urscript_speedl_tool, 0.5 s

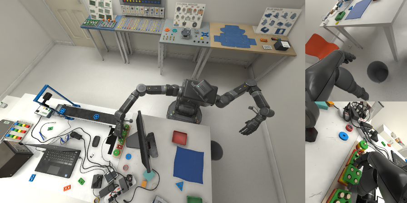R -317 1097 249, 0 100 0, -25 -1 -97, 52, tips 15 13 124, 24 80 125, 7 81 125, -10 43 56, -22 42 51. L 804 1090 292, 0 100 -1, 68 0 74, 96, tips 15 12 123, 21 -106 124, 4 -106 125, -13 -107 122, -28 -104 102. Base. Camera 1163, -3 88 47, 100 3 0

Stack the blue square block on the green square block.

speedl(in_tool([0.002, -0.009, -0.042, 0.00, 0.00, -0.07]), a=5) # right
rq_move(104) # right
set_thumb([0.000, -0.002, 0.000]) # right
set_index([0.000, 0.002, 0.000]) # right
set_middle([0.000, 0.002, 0.000]) # right
set_ring([0.000, -0.006, 0.016]) # right
set_little([0.001, -0.003, 0.007]) # right
speedl(in_tool([0.000, 0.000, 0.000, 0.00, 0.00, 0.00]), a=5) # left
rq_move(0) # left
set_thumb([0.000, 0.000, 0.000]) # left
set_index([0.000, 0.000, 0.000]) # left
set_middle([0.000, 0.000, 0.000]) # left
set_ring([0.000, 0.000, 0.000]) # left
set_little([0.000, 0.000, 0.000]) # left
set_base([0.000, 0.000, 0.000])
